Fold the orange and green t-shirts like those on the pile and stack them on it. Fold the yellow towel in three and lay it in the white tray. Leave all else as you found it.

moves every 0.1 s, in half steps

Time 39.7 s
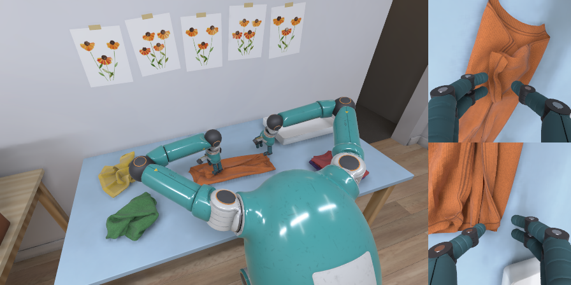C537 R554693485489594533457466583036t500472646i512525647m488525647e635626471 L487691453493596527449473582033t500526646i512475647m488475647e429636397

R484476485494490493500 L485478506490512502500
R482474484495488495500 L485480506492512502500
R482476484495488495500 L482480504494510501500
R482476484495490495500 L484480504492510500500
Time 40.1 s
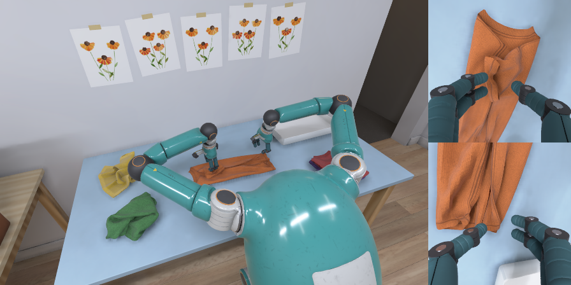C537 R551688482490596528448471581035t500473646i512525647m488525647e631624471 L484686454494597521456478587033t500526646i512475647m488475647e429635396

R482476486497492495500 L487480505492510500500
R487480489497494495500 L489484505494508501500
R490488492497494497500 L493490504
R495494495 L497494503498502500500
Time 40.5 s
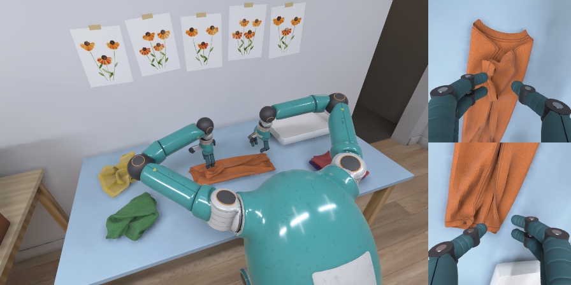C537 R548684479492597525443475578035t500473646i512525647m488525647e627622471 L481683455495598517461482590033t500526646i512475647m488475647e429634396

hold
L500500500500500500500
hold
Ri500501500m500501500 Lt500502500i500498500m500498500
R505504503498502500500 L496506501
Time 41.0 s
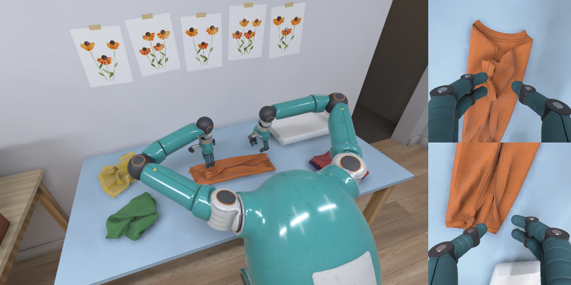C537 R547684479492597525443475578035t500473646i512525647m488525647e626622471 L481682455495598517462482591035t500527646i512474647m488474647e429634396

R511510504496504499500t500498500i500503500m500503500 L490512502498500498500t500503500i500496500m500497500
R515516503491508498500 L484518504495502497500t500504500i500496500m500496500
R519520504489510498500t500497500i500503500m500503500e512506499 L480522504493502497500
R522524505489512498500t500497500i500503500m500503500e514506499 L480524504494502499500t500506500i500494500m500494500
